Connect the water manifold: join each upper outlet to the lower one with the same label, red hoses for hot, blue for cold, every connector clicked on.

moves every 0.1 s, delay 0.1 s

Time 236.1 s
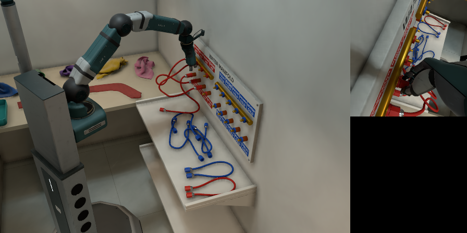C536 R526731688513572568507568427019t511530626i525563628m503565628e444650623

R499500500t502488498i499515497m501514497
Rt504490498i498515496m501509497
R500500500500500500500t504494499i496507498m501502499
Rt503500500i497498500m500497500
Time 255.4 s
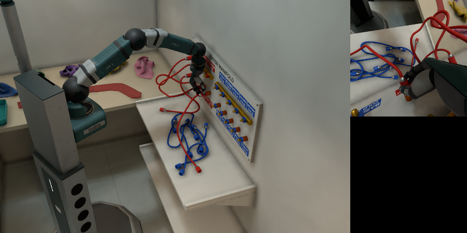C536 R538758658548578461446562558016t519532624i524565629m506561628e459666624

R493500497502504497500
R494499497
hold
hold
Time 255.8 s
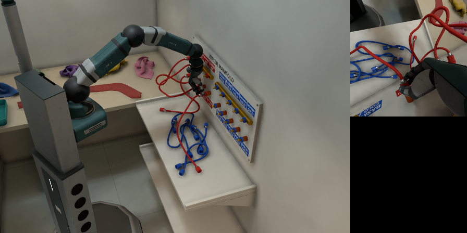C536 R536758658550577461452562562016t519530624i523562628m506559628e457662623

Rt501514496i499490497m500489495
Rt500504499i500497499m500497499
Rt500499500i500501500m500501500
R496499497t502497500i500504500m500503500
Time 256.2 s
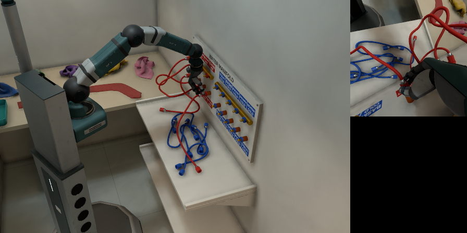C536 R536758658550577461452562562017t517529624i523562628m506560628e456662623

Rt502495500i499506499m500506499
R499499499t499491500i499513498m500512498
Rt497496500i499507498m499510497
Rt497501500i499502499m499505498
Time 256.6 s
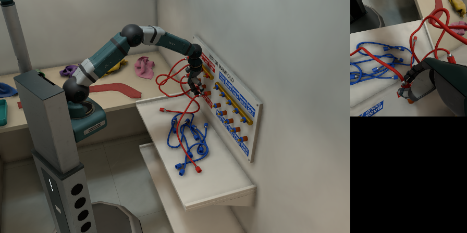C536 R535758657549578461452562562032t518522624i522571627m506567627e456661622

Ri499497499
Rt499503500i500497500m498502500
R497498502500501500500
R490490501501502499500i500499500m498503500
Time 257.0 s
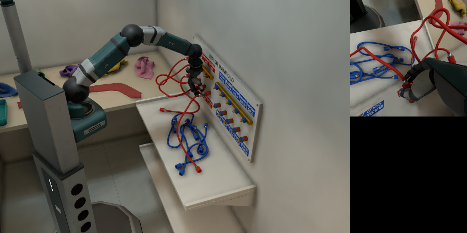C536 R535758656549578461452562562029t516525624i521569626m505568625e456661622

R484481497502506499500
R486478479504518497500m499502500
R494484459506529496500m500499500
R501497447509534494500m501498500
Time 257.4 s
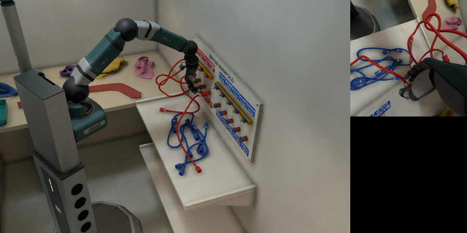C536 R530751651545578456466560572030t516525624i521569626m503571625e451654619

R504511445511534490500
R501528446513530485500
R497540447513525481500
R495547447513523480500
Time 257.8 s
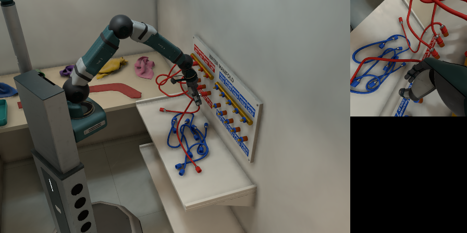C536 R530758628536579451513548587029t516525624i521569626m504569625e447645607

R495548448512522481500
R496547446512524485500
R497545444513526488500
R498542441514528491500
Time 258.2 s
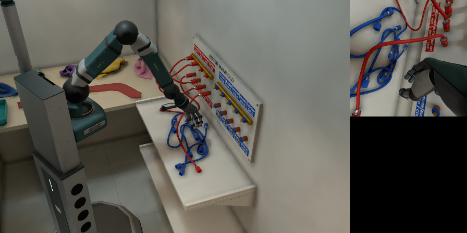C536 R529778606538579452552524582029t516525624i521569626m504569625e453648600

R499540440514528493500
R499538442514527494500
R499534446513525494500
R499527457510519495500
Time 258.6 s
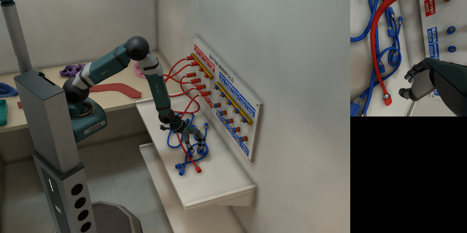C536 R528794583527586456582503557029t516525624i521569626m504569625e464660588

R499519470506513496500
R500509484503507497500
R500503494
hold
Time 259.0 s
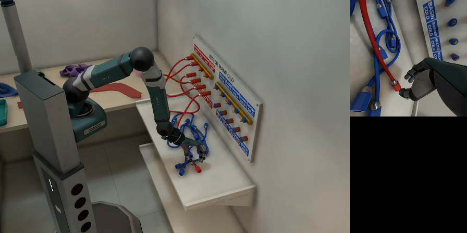C536 R527800572525588459591494542029t516525624i521569626m504569625e469668581

hold
R503513499
R505526499500500501500
R504526499
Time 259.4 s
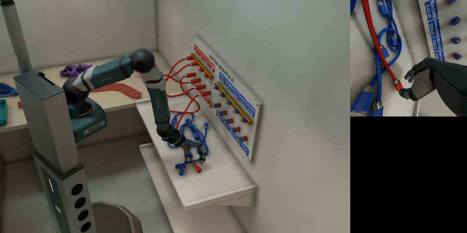C536 R528804572525588459591494542029t516525624i521569626m504569625e470670580

R502518500
R500508500
hold
hold
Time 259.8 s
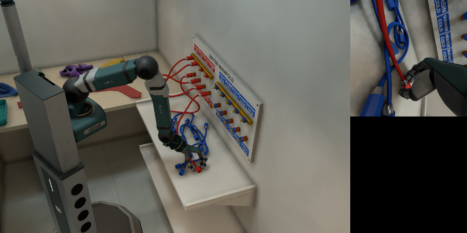C536 R529810572524588459591495542029t516525624i521569626m504569625e473678580

Rt499508500i500494500m500492500
Rt499512500i500488500m500488500
hold
Rt500511500i500489499m500491500
Rt501517497i499485497m500487498
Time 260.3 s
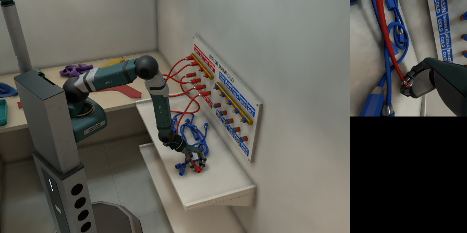C536 R529810572524588459591495542018t515529625i521562627m504562626e473677580

Rt501524494i499484496m501484496
Rt502529491i499486496
Rt502530490m501485494
Rt501531489
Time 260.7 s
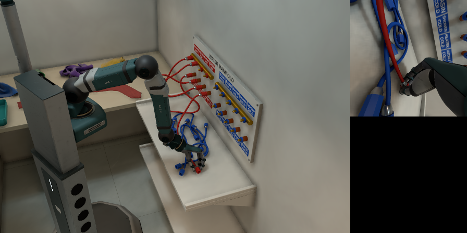C536 R529810572524588459591495542016t514529627i522559627m504559628e473677580

hold
hold
hold
hold
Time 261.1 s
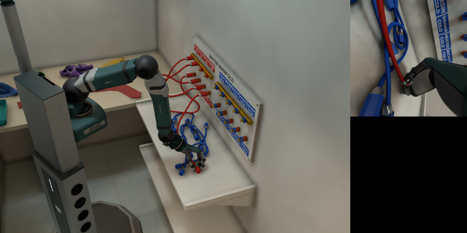C536 R529810572524588459590495542015t514530626i522559627m503560629e473677580

R500491501
R499478504499498501500
R497464513497494502500
R495455524495490504500
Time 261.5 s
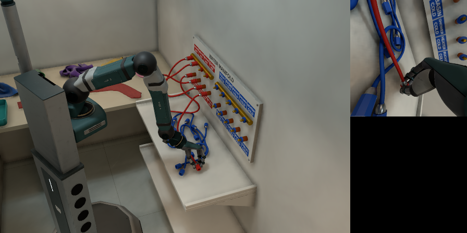C536 R528802574525587458589497546015t514531626i522560628m503560629e470669582

R493454537493485505500
R492458545491481507500
R491462550490478507500
R491464553490476507500
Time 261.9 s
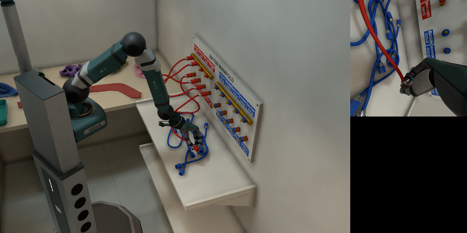C536 R526786589528585455577508564015t514531626i522560628m503560629e461656589

R491465554489476507500
R491465554489475507500
R490464554490475506500
R490464555490475505500
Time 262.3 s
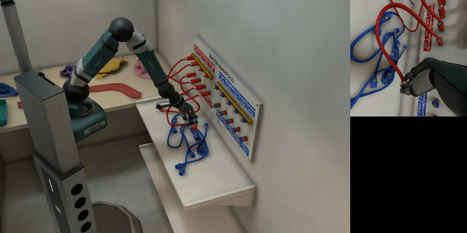C536 R522771610537581453549526583015t514531626i522560628m503560629e449645598

R490464555490475505500
R490464555490475505500
R490464554490475504500
R490464554491475504500
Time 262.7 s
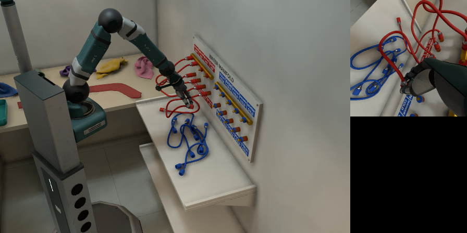C536 R518755632548577457515541590015t514531626i522560628m503560629e438638605

R490464554491476504500
R491464554491476504500
R493465553491476503500
R497467551492477502500
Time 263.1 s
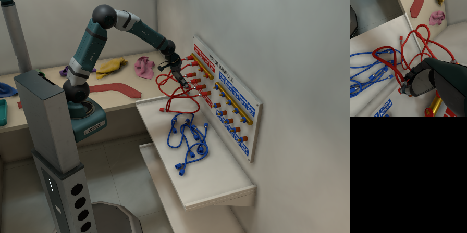C536 R515738656559574467478554581015t514531626i522560628m503560629e431636611

R508475543494484502500
R518486531496492502500
R521494518
R518498509
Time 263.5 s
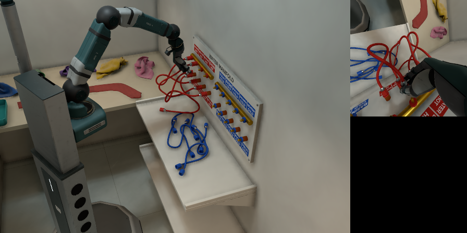C536 R519731670562573471464559573015t514531626i522560628m503560629e434639617

R510499504
hold
hold
hold
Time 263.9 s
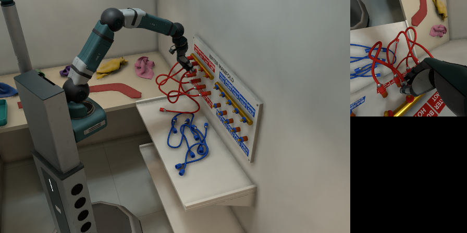C536 R523731671562573471464559573015t514531626i522560628m503560629e437642619

hold
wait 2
R503500500501498497500
R507499501502496495500
R509499502501497496500
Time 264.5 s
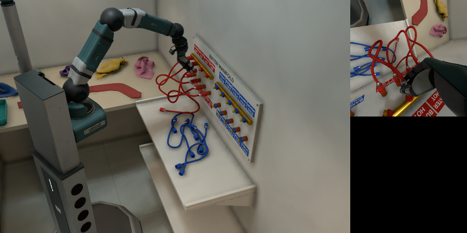C536 R524731672565571473465559573015t514531626i522560628m503560629e437642619

R510500503
R510501503499499500500
R509500502497497501500
R511498502495494503500
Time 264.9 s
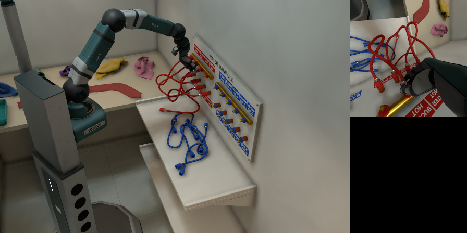C536 R527731673567570475464560571014t515531626i522561628m503560629e438643619

R514498502493491504500
R514499501493490504500t499509497
R514498501495492503500t496512495
R514499501497496501500t492515493
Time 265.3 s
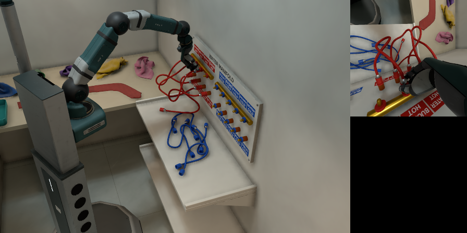C536 R529730673565572476452564560014t519532626i523563628m503559629e442648622

Rt489520491
R512499499t485523490
Rt482526489
hold
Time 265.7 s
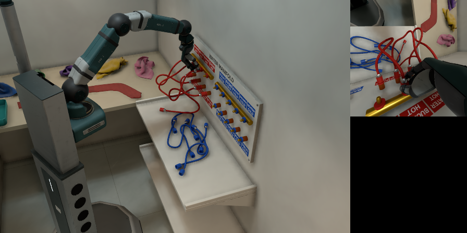C536 R530730673565572476450565558014t515534624i523564628m503561629e444650623

R508500502
hold
R509501501500499499500
hold
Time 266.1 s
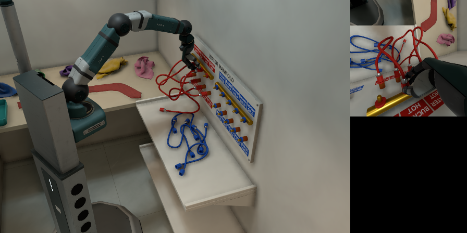C536 R531730673565572476450564558014t509535624i523565628m503562630e444650623

hold
hold
hold
R504502501503504498500
R500503501506508496500
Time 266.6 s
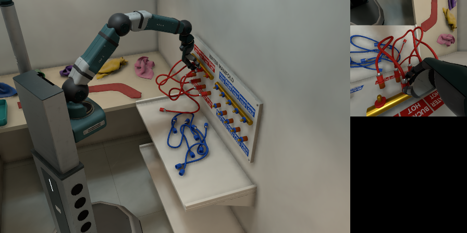C536 R531730673565572476450565558014t509534624i523565628m503562630e444649623

R497503500507509496500
R495502500506507497500
R496501500503504498500
R497501500t520506500
